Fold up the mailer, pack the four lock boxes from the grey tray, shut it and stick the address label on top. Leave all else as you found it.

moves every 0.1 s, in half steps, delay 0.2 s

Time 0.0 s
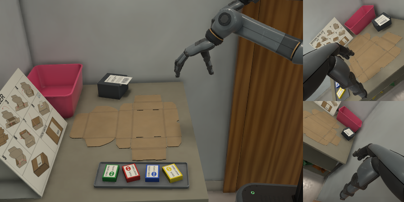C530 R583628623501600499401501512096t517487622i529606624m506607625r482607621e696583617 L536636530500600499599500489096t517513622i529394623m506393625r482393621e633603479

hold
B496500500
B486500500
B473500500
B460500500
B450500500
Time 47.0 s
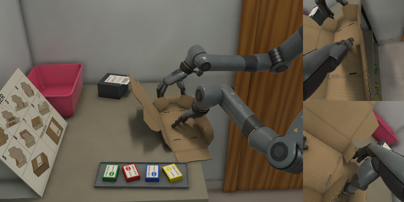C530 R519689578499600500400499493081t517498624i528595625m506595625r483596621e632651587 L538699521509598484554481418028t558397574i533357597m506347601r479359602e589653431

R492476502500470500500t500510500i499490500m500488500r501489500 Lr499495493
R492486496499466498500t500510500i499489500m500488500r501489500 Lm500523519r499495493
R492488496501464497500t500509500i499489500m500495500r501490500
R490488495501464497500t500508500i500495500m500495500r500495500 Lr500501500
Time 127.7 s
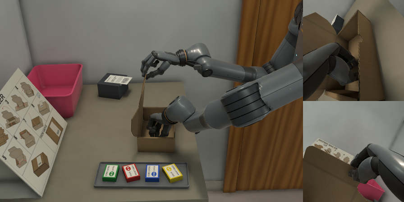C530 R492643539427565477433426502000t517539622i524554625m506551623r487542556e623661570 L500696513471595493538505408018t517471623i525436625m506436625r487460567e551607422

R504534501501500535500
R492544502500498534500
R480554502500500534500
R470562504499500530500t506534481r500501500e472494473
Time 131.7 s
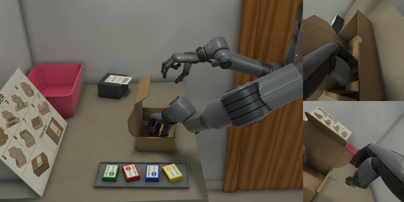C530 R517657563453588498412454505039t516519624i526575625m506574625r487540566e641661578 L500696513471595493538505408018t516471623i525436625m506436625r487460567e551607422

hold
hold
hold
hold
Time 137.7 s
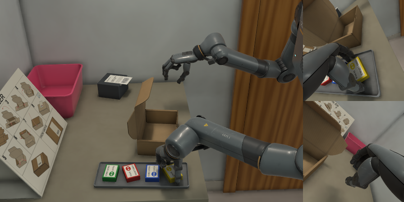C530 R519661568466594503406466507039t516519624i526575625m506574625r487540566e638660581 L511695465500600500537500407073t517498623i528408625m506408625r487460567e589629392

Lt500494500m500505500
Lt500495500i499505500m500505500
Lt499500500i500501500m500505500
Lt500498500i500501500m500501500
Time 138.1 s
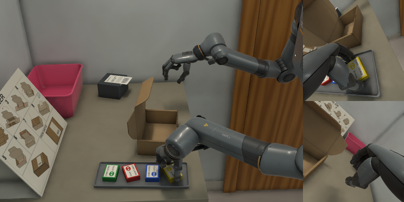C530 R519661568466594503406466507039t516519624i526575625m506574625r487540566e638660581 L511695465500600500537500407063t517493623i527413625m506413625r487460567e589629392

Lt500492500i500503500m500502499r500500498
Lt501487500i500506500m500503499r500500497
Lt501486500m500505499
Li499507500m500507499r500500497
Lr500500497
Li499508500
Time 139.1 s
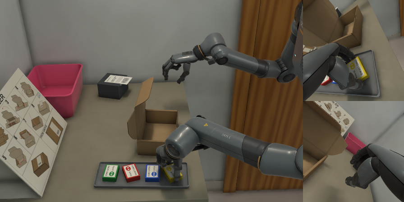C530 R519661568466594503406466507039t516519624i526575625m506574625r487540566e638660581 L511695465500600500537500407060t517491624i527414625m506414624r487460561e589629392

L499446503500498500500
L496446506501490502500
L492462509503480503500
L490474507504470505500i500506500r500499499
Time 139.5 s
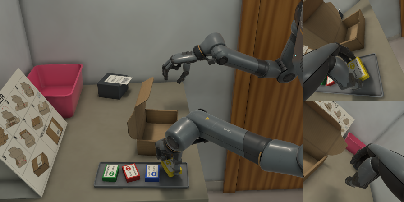C530 R519661568466594503406466507039t516519624i526575625m506574625r487540566e638660581 L511686465500600500540500408060t517491624i527414625m506414625r487459557e589626390

L490480507502466508500
L490484509502464508500
L489484512504464507500
L490486516504464507500
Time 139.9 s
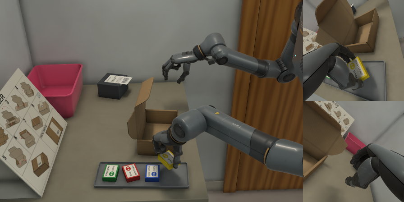C530 R519661568466594503406466507039t516519624i526575625m506574625r487540566e638660582 L509682467495600501558504419060t517491624i527414625m506414625r487458557e591627389

L491488518502464508500
L493488519502464508500
L493488525502466508500
L495490544503470503500
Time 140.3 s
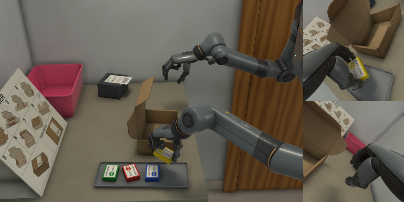C530 R519661568466594503406466507039t516519624i526575625m506574625r487540566e638660582 L506679470490599502577509437060t517491624i527414625m506414625r486458557e595634393

L495490563501472497500
L497494583500474494500
L502498598500478494500
L504500604500478494500
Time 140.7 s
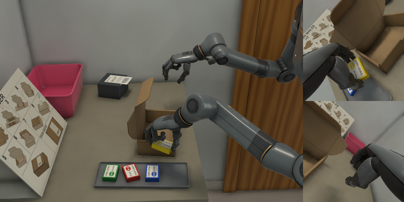C530 R519661568466594503406466507039t516519624i526575625m506574625r487540566e638660581 L505677481489599501590510457060t517491624i527414625m506414625r486458557e594644403

L506500603500478494500
L507500605500478494500
L507502605500478494500
L507502605500478494500
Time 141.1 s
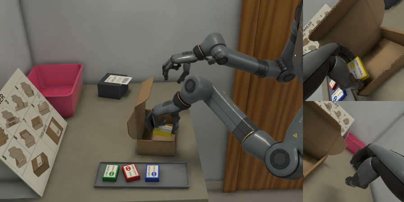C530 R519661568466594503406466507039t516519624i526575625m506574625r487540566e638660581 L506677506495600500597505475060t517491624i527414625m506414625r486458557e583652429

L505504599500478494500e472492595
L501522573501484496500e476486562
L493544542501490497500e478484524
L487564513e489492504
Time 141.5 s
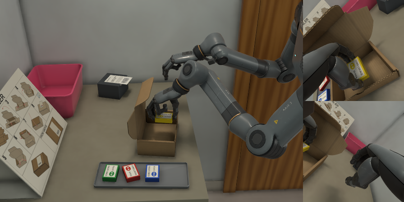C530 R519661569466594503406466507039t516519624i526575625m506574625r487540566e638660581 L507680527500600499600500490060t517491624i527414625m506414625r486458557e577651448

L484572497e501502497
L490560495e508506498
L497538499t501490500i500505500m500504500e506504498
L500518500t500497500i500502500m500501500
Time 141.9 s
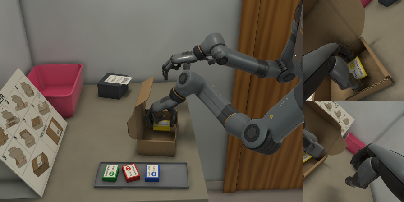C530 R519661568466594503406466507039t516519624i526575625m506574625r487540566e639660582 L505692528500600500600500492060t517491624i527414625m506414625r486458557e576650449

Lt500501500i500499500m500499500
Lt500501500m500499500
Lt500502500i500498500m500498500
Lt500502500i500497500m500497500
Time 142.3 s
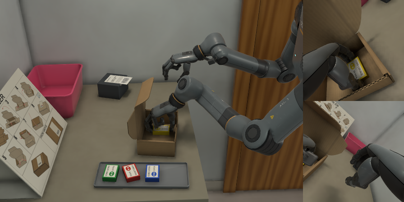C530 R519661568466594503406466507039t516519624i526575625m506574625r487540566e638660581 L505696528500600500600500492063t517493624i527413625m506413625r486458557e576651449

Lt500506500i501494500m500494500r500501502
Lt500506500r500501505
Lr500502506
Lr500502506
Lr500501505
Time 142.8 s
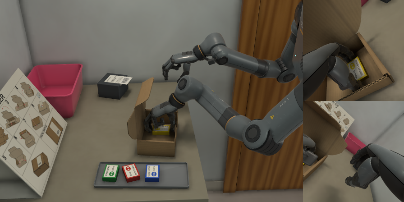C530 R519661568466594503406466507039t516519624i526575625m506574625r487540566e638660581 L505696528500600500600500492075t517499624i528407625m506407625r487459560e576651449

Lr500500504
hold
hold
L506458500t500503500i500497500m500497500
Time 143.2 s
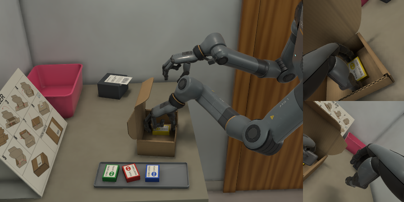C530 R519661568466594503406466507039t516519624i526575625m506574625r487540566e638660581 L505696528500600500600500492077t517500624i528407625m506406625r487460566e576651449

L511418496
L512414484500504500500
L509434463499510503500
L502462434497520505500
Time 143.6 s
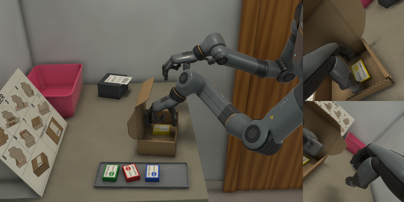C530 R519661568466594503406466507039t516519624i526575625m506574625r487540566e638660581 L506687528500600500600500492081t516502624i528405625m506404625r487460566e576650448

L496488411497528505500e514496401
L495500401499532504500
L494500397500532506500
L497502398498532507500
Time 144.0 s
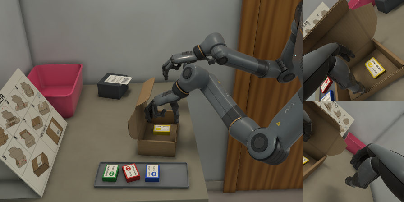C530 R519661569466594503406466507039t516519624i526575625m506574625r487540566e639660582 L506678515497600499598503478083t516503624i528404625m506404625r487460566e577650434

L497502400498532507500
L495500401500530506500
L493502401500530506500e531444408
L490506411497532505500e523438421
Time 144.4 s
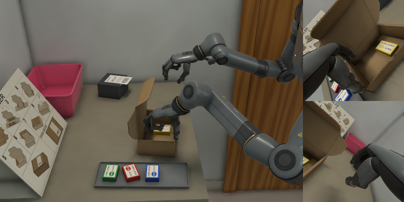C530 R519661568466594503406466507039t516519624i526575625m506574625r487540566e638660582 L505678493491600500589508455083t516503624i528404625m506404625r487460566e585645411

L487508428497532505500e513440441
L487506454498532501500e495444459
L489506472497534497500
L490506482496534495500
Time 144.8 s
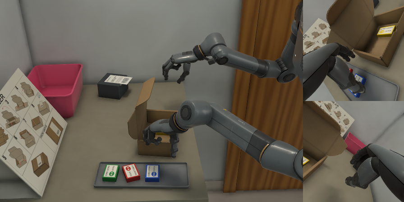C530 R519661568466594503406466507039t516519624i526575625m506574625r487540566e638660581 L503679472487599502573511433083t516503624i528404625m506404625r487460566e590630392

R500500500 L491506484496534495500
L489506487498534494500
L490506489498536494500
L489508491496536495500
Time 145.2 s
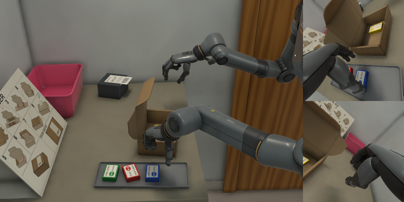C530 R519661568466594503406466507039t516519624i526575625m506574625r487540566e639660582 L501680469490599502556507418083t516503624i528404625m506404625r487460566e585622390

L489510493496534495500
L490508495496534495500
L487508494496536495500
L487508492496536495500
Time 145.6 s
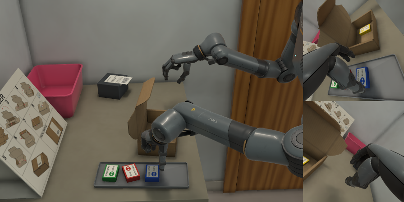C530 R519661568466594503406466507039t516519624i526575625m506574625r487540566e639660581 L498682466495600502530504405083t516503624i528404625m506404625r487460566e577619394

L487508494499536496500
L487508494497536497500
L489508493496532495500
L494504496497520497500
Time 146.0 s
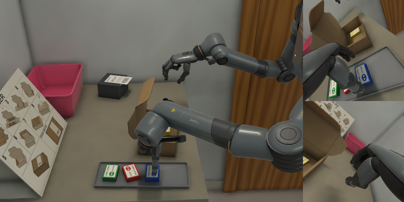C530 R519661568466594503406466507039t516519624i526575625m506574625r487540566e639660581 L496684465498600501504501400083t516503624i528404625m506404625r487460566e570621401

hold
L500500500500500500500
hold
hold
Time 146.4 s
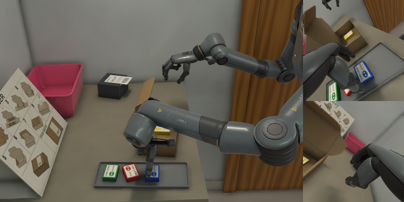C530 R519661568466594503406466507039t516519624i526575625m506574625r487540566e639660581 L494685464500600500491500400083t516503624i528404625m506404625r487460566e567621404

L501524504500494500500
L501548508500492500500
L500552506500494500500
L499538503
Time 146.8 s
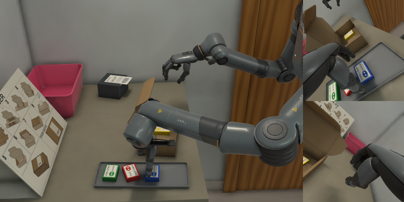C530 R519661568466594503406466507039t516519624i526575625m506574625r487540566e639660581 L495688465501600500494500400083t516503624i528404625m506404625r487460566e568623405

L500522500
hold
L502502499
Lt500498500i500503500m500502500
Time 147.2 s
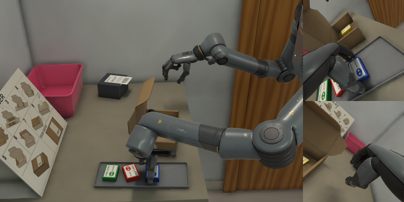C530 R519661568466594503406466507039t516519624i526575625m506574625r487540566e639660581 L494695465500600500496500400083t517504624i528404625m506404625r487460566e568625407

Lt501495500i500505500m500504500
Li500505500m500504500
Lt501495500i500505500m500504500
Lt500494500i500505500m500505500
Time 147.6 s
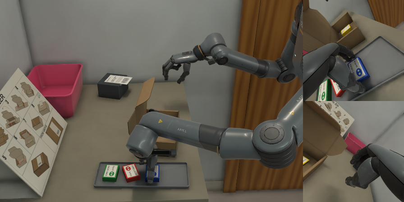C530 R519661568466594503406466507039t516519624i526575625m506574625r487540566e639660581 L494695465500600500496500400081t516503623i528407625m506405625r487460566e568625407

Lt500495500i500505500m500505500
Lt500495500i500505500m500505500
Lt500495500i500505500m500505500
Lt500495500i500505500m500505500
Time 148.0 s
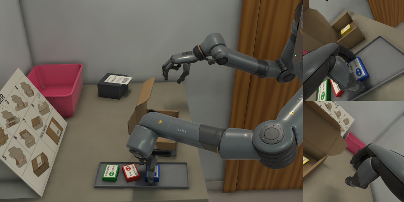C530 R519661568466594503406466507039t516519624i526575625m506574625r487540566e639660581 L494695465500600500496500400068t517497623i527413625m506411625r487460566e568625407

Lt499500500i500500501m500505500
Lt500497500i500501500m500501499
Lt500491500i500503500m500502499r500500499
Lt501486500i500506499m500504499r500500497
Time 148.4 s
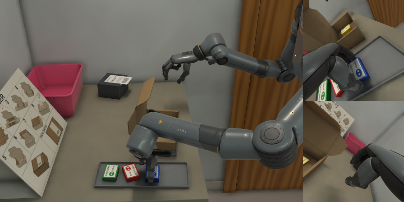C530 R519661568466594503406466507039t516519624i526575625m506574625r487540566e639660581 L494695465500600500496500400063t517495623i527415625m506416625r487460566e568625407

Lt501486500
Li499507500m500507500r500500497
Lr500500497
Lm500507499
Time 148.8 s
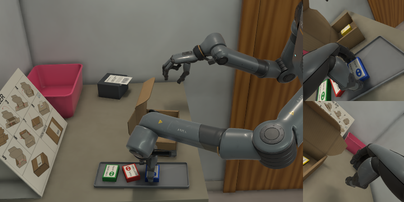C530 R519661568466594503406466507039t516519624i526575625m506574625r487540566e639660581 L494695465500600500496500400061t517493624i527415625m506415624r487460564e568625407

Lr500500497
hold
L500494500m500506499r500500497
L502470499
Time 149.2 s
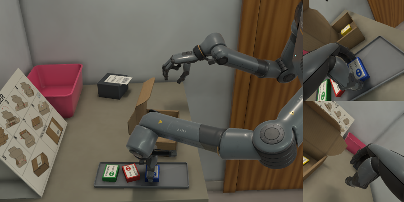C530 R519661568466594503406466507039t516519624i526575625m506574625r487540566e639660581 L494695465500600500496500400060t517493624i527416625m506416625r487460560e568625407

L503446501500498500500e501474479
L507448502501488502500r500499499
L512464505501478504500
L514478504503472503500
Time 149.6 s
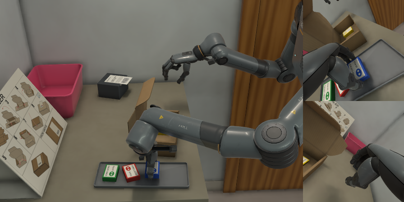C530 R519661568466594503406466507039t516519624i526575625m506574625r487540566e639660581 L495689465500600500496500400060t517493624i527416625m506416625r487460558e568623405

L512482505503466503500r500499499
L512488505504464505500
L514490506504464505500
L514488506504464505500
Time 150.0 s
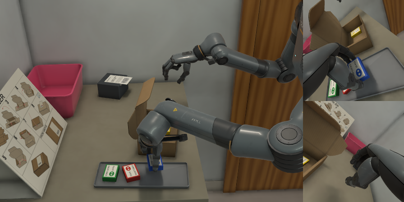C530 R519661568466594503406466507039t516519624i526575625m506574625r487540566e639660581 L497683466497600501517501401060t517493624i527416625m506416625r487459557e574620397

L515488508504466505500
L516490510504466505500
L514492510504464505500
L513492513504464505500
